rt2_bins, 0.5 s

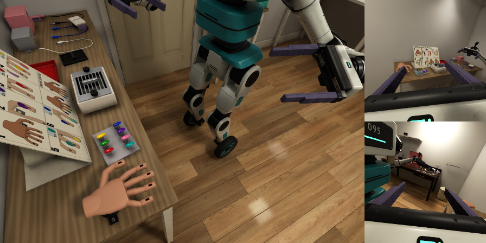R 393 -64 308, -20 97 -13, 97 21 9, 128. L 305 439 303, 82 -57 -7, -53 -79 29, 128. Base. Camera 755 608 598, -40 -49 -77, -80 60 3

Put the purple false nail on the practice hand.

0 128 128 128 128 128 128 0 141 118 125 133 135 132 0 128 128 128
